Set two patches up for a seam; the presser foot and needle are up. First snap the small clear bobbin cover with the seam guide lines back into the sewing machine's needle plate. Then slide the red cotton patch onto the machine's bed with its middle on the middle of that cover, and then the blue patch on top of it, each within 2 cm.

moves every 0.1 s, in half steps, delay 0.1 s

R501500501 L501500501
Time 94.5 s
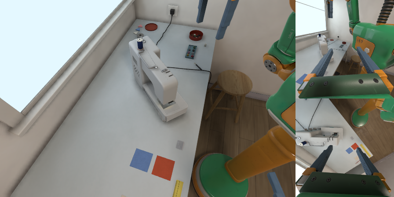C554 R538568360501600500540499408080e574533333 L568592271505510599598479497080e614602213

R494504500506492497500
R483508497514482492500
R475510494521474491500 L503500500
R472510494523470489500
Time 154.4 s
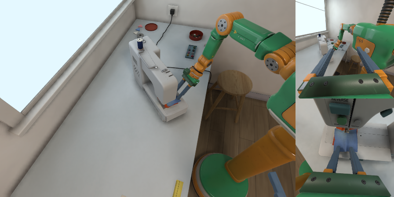C554 R528681387445579472454499589030e569585396 L569592271505510599598479497080e614602213

R500486500
R500472500
R496470496499500501500
R490480493497500503500
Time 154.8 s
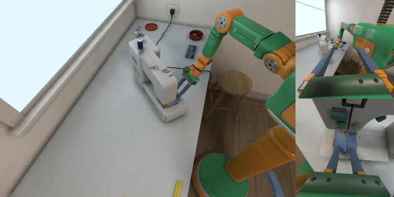C554 R527678387445579472454500589030e569582395 L568592272505510599598479497080e614602213

R485496490498500504500
R483510488
R489520491
R496522496
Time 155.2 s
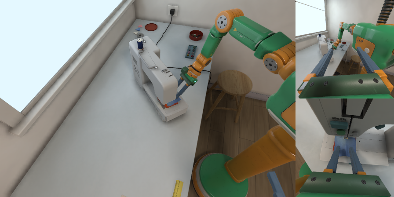C554 R524678385444578472454500589030e568582395 L568592271505510599598479497080e614602213

R501520499
R501512499
R503506500
R504504502
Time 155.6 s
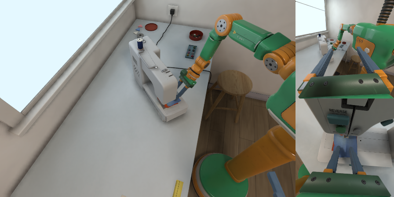C554 R524681384443577472454499589030e569586396 L569592271505510599598479497080e614602213

R508504503
R513504505
R513504505
hold
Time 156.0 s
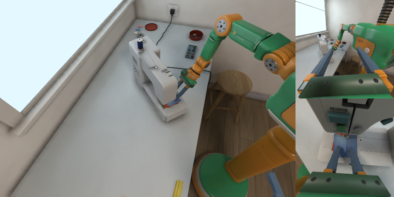C554 R524681385443577472454499589030e569586396 L568592271505510599598479497080e614602213

hold
hold
hold
R506482500499500499500
R508462500499500501540
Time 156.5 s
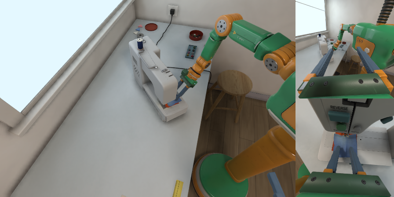C554 R525681385443577471454499589030e569586396 L568592271505510599598479497080e614602213

R521452508500500500500
R538452516
R548450524502500496500
R548454524502500496500
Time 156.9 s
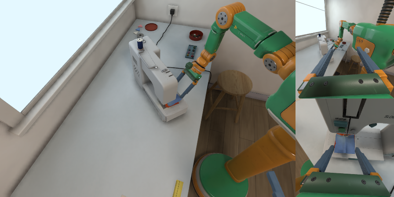C554 R530671387444578471454500589070e567577394 L568592272505510599598479497080e614602213

R531470515
hold
hold
hold
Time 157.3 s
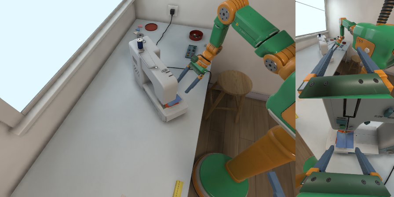C554 R535666390445579472454500589070e566571393 L568592271505510599598479497080e614602213

hold
hold
hold
hold
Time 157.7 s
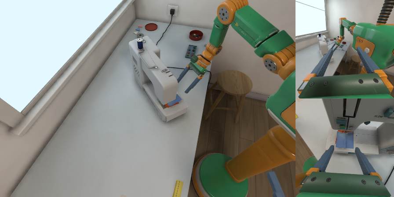C554 R535667390445579472454500589070e566571393 L568592271505510599598479497080e614602213

hold
hold
hold
hold
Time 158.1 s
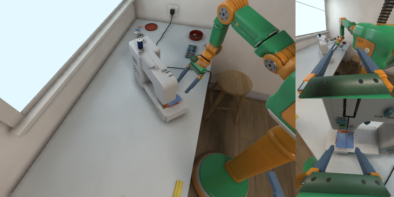C554 R535667390445579472454500589070e566571393 L568592271505510599598479497080e614602213

done
